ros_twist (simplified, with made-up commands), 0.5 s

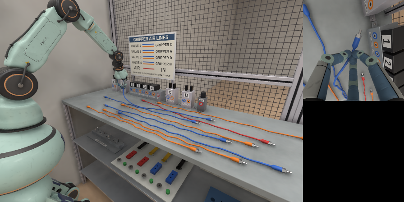R 588 74 100, 34 18 -92, 71 -69 12, 0, tips 0 -14 147, 6 1 149, -3 1 148. Base. Camera -127 -748 366, 74 58 -34, 61 -79 -2

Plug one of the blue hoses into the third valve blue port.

twist: {linear: {x: -0.011, y: -0.100, z: -0.001}, angular: {x: 0.00, y: -0.10, z: -0.82}}
gripper: {position: 0.043}
thumb: {thumb_x: 0.000, thumb_y: 0.007, thumb_z: -0.006}
index: {index_x: -0.008, index_y: -0.004, index_z: -0.012}
middle: {middle_x: 0.006, middle_y: -0.003, middle_z: -0.010}
cmd_vel: {linear: {x: 0.000, y: 0.000}, angular: {z: 0.000}}
